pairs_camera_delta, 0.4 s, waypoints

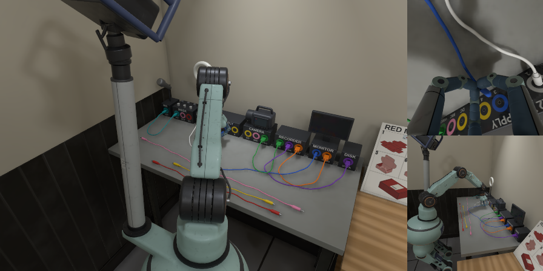R 87 9 1369, 16 72 68, 18 -70 69, 0, tips 0 -4 130, 10 6 131, -7 3 130. Base. Camera 786, -4 -84 -54

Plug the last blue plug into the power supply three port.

position x=+14 y=-16 z=+20 rotation rx=-0.6 ry=-0.4 rz=-0.4 grip=+10 thumb thumb_x=+0 thumb_y=+15 thumb_z=-12 index index_x=-21 index_y=-13 index_z=-20 middle middle_x=+20 middle_y=-11 middle_z=-20 | base forward=+0 left=+0 turn_left=+0.0
